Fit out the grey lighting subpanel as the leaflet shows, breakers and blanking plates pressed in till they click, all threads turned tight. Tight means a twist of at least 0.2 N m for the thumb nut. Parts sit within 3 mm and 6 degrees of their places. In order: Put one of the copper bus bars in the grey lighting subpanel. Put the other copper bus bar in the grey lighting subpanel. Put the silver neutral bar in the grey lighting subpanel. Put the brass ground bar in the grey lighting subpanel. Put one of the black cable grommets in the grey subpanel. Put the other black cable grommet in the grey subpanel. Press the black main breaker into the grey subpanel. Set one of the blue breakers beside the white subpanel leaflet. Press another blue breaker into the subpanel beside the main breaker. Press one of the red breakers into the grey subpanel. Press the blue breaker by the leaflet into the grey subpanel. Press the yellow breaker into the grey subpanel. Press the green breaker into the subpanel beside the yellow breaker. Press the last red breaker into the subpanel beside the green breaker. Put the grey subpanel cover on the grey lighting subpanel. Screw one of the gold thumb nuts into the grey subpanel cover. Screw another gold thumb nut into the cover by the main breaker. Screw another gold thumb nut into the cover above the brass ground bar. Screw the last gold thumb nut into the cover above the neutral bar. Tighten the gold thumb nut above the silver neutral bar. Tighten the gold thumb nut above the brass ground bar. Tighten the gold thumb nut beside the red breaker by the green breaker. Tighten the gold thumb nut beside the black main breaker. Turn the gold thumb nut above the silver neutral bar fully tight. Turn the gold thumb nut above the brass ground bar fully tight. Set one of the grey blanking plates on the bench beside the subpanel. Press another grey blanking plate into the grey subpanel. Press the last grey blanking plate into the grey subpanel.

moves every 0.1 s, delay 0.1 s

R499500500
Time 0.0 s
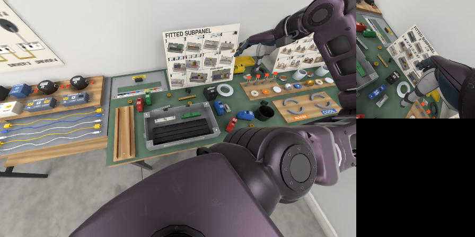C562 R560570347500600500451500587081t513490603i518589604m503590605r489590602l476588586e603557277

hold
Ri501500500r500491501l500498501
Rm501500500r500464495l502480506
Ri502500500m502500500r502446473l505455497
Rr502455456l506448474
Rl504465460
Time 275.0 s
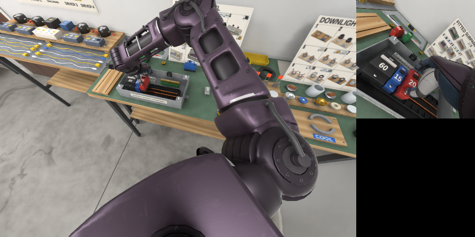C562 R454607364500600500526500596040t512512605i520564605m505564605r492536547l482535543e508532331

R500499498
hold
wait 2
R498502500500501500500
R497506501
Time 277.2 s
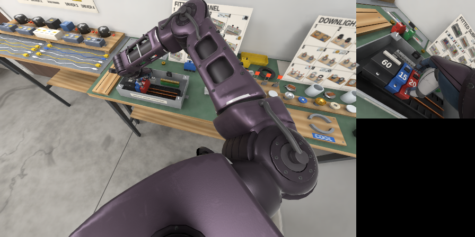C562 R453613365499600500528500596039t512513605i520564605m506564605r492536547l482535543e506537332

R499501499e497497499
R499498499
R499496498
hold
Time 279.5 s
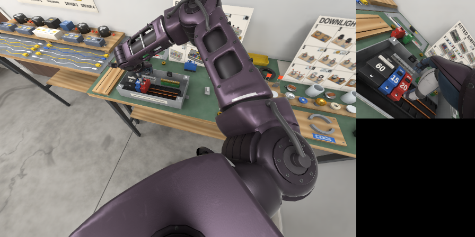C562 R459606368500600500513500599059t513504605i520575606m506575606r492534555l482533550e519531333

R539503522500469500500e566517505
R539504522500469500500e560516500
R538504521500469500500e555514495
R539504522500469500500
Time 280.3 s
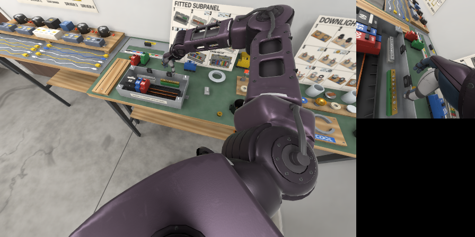C562 R489609385500600499435501576058t513504605i520575606m506574606r492534555l482533550e555541330

R519501511501484500500
R510500505501491500500
hold
hold
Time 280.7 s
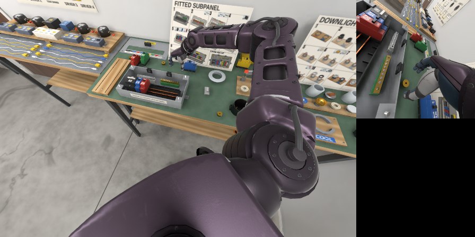C562 R496609390500600500422500562058t513504605i520575606m506574606r492534555l482533550e557544329

R499500498
hold
hold
R499500498
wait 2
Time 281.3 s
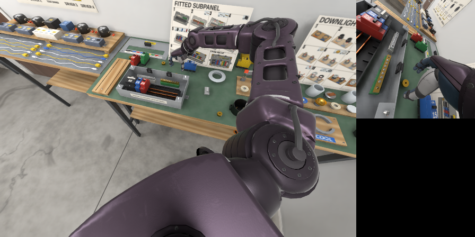C562 R496610389500600500422500562058t513504605i520575606m506574606r492534555l482533550e557544329

hold
B501498500
B508491501
B518481501
B525474502
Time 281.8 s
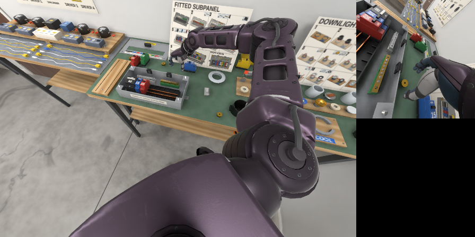C562 R496609390500600501422499562058t513504605i520575606m506574606r492534555l482533550e558545331

R501503504499500500500 B524475502
R500501501 B515484501
hold
hold
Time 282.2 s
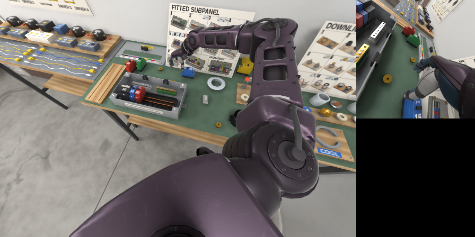C562 R496610388500600500422500562058t513504605i520575606m506574606r492534555l482533550e557544327

hold
hold
hold
hold
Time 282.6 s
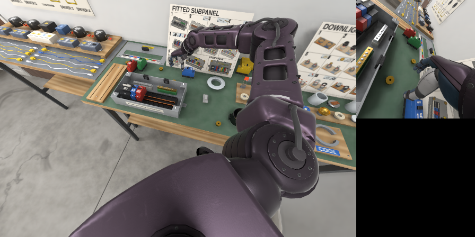C562 R496610389500600500422500562058t513504605i520575606m506574606r492534555l482533550e557544329

hold
hold
hold
hold
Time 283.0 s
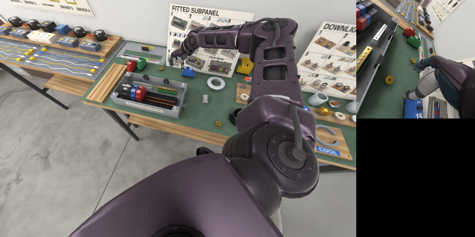C562 R496610389500600500422500562058t513504605i520575606m506574606r492534555l482533550e557544329

R511498502500493500500
R522497505500485500500
R531496508500480500500
R533496509500478500500
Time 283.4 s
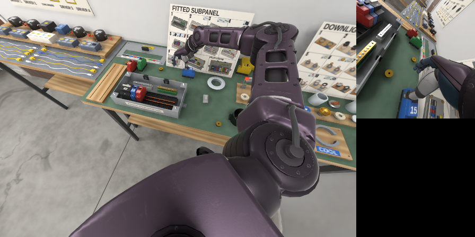C562 R503609392500600500413500549058t513504605i520575606m506574606r492534555l482533550e560548328

R530496508500480500500
R522496506500484500500
R512497503500490500500
hold
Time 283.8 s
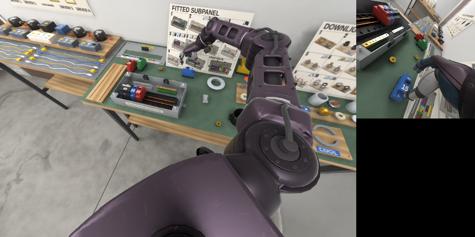C562 R513608394500600500404500528058t513504605i520575606m506574606r492534555l482533550e557552329

hold
hold
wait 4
R500498499
hold
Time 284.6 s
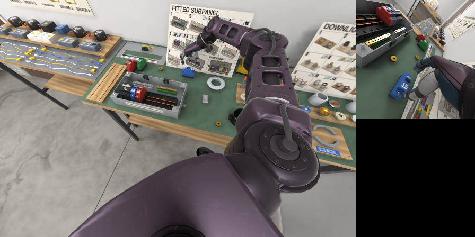C562 R513608394500600500404500527058t513504605i520575606m506574606r492534555l482533550e557552329

hold
hold
R499511498
R499522498
R499525498500499500500
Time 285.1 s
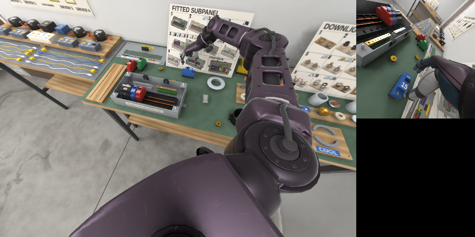C562 R513610395500600500404500527058t513504605i520575606m506574606r492534555l482533550e556554329

R499519498
R500510498
R500503498
hold
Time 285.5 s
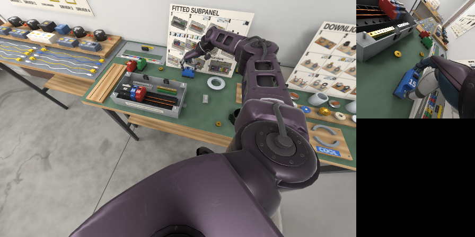C562 R513617394500600500404500526058t513504605i520575606m506574606r492534555l482533550e555557329

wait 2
Rt500505500i500495500m499494500
Rt500511500i500489500m500488500
Ri500489500
Rt500510500i500490500m500495500
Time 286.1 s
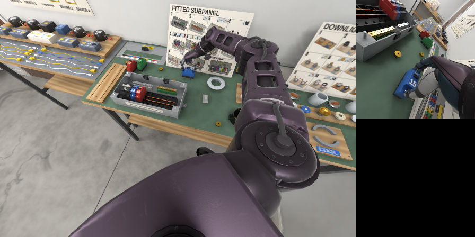C562 R513617394500600500404500526045t513510605i520568606m505568606r492534555l482533550e555557330

Rt500498500i500498500
Rt500503499i499498499m500497499
Rt500509499i499495499m500494499r500500498l500500498
Rt501515498i499493499m500493498
Rt501514498r500500497l501500498
